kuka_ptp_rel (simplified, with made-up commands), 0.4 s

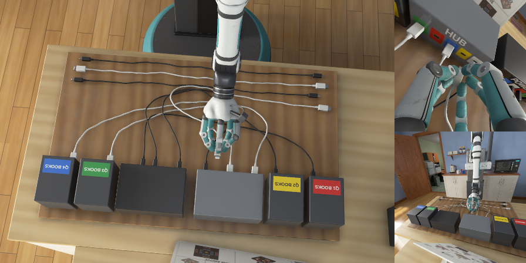R joints -9 65 108 11 -46 107, 678 66 87, 80 -1 -60, -21 -94 -26, 21, tips 0 -18 147, 17 -6 146, 10 14 146, -10 18 148, -18 -9 148. Torso joints 852. Base. Camera 1075 31 1412, -31 -2 -95, -7 100 0

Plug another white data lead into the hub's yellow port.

PTP_REL {A1 0.34, A2 3.54, A3 -5.55, A4 0.01, A5 1.98, A6 -0.49}
GRIP(18.4)
SET_ring({ring_x -0.5, ring_y -2.1, ring_z -1.5})
SET_little({little_x 1.1, little_y 2.1, little_z -1.6})
